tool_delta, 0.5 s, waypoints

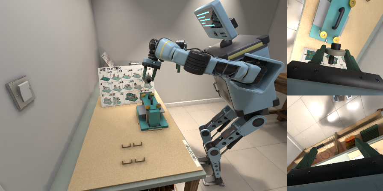R 294 318 1172, 0 100 0, -12 0 -99, 110. L 21 279 828, -26 94 -24, -88 -33 -34, 54. Base. Camera 1359, -1 43 90, 100 3 0

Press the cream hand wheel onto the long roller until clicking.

R500500500500500500500 L440464593494517520489 B500500500
